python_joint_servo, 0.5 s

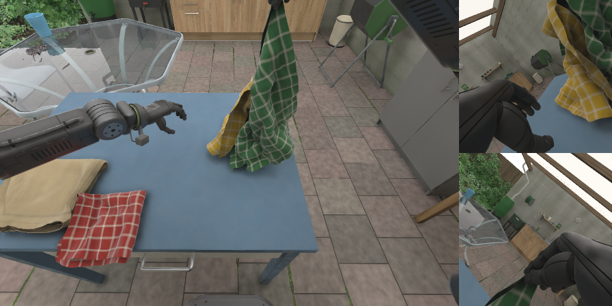R joints 96 37 -58 104 55 -77 46, 584 -84 1242, 48 16 -87, 82 27 50, 0, tips 13 35 106, 19 42 106, 5 42 108, -11 39 102, -23 40 92. L joints 74 60 -85 105 66 -22 19, 586 158 936, 31 -30 -90, -72 55 -43, 40, tips 13 -13 104, 18 -66 105, 3 -66 106, -11 -66 102, -23 -68 92. Torso joints 678. Base. Head 0 50. Camera 131 1 1343, 64 0 -77, 0 -100 0
right.servo_j([1.683, 0.638, -1.010, 1.822, 0.951, -1.346, 0.796])
right.gripper.move(0.000)
right.move_thumb(0.013, 0.035, 0.106)
right.move_index(0.019, 0.042, 0.106)
right.move_middle(0.005, 0.042, 0.108)
right.move_ring(-0.011, 0.039, 0.102)
right.move_little(-0.023, 0.040, 0.092)
left.servo_j([1.298, 1.039, -1.486, 1.836, 1.146, -0.384, 0.325])
left.gripper.move(0.040)
left.move_thumb(0.013, -0.013, 0.104)
left.move_index(0.018, -0.066, 0.105)
left.move_middle(0.003, -0.066, 0.106)
left.move_ring(-0.011, -0.066, 0.102)
left.move_little(-0.023, -0.068, 0.092)
torso.move(0.678)
base.move(0.000, 0.000, 0.000)
head.move(0.001, 0.871)

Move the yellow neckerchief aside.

right.gripper.move(0.001)
right.move_thumb(0.014, 0.055, 0.098)
right.move_index(0.017, 0.032, 0.102)
right.move_middle(0.004, 0.033, 0.103)
left.servo_j([1.030, 0.988, -1.300, 1.841, 0.859, -0.347, 0.759])
left.gripper.move(0.056)
left.move_thumb(0.013, -0.005, 0.104)
left.move_index(0.018, -0.074, 0.105)
left.move_middle(0.003, -0.074, 0.106)
left.move_ring(-0.011, -0.074, 0.102)
left.move_little(-0.023, -0.076, 0.092)
head.move(0.001, 0.869)
